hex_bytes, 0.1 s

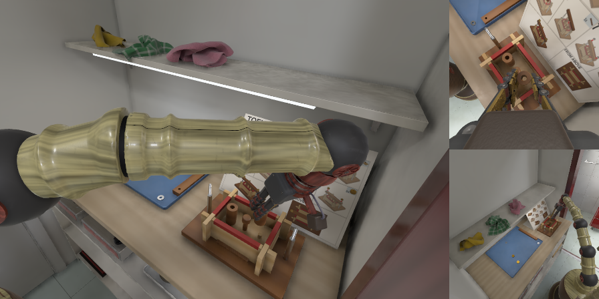R 125 398 379, -17 90 41, 92 0 39, 30. Base. Camera 554, 3 52 85, 100 -6 0

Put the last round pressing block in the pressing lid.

7CE8028357FF80C800FE5800800800
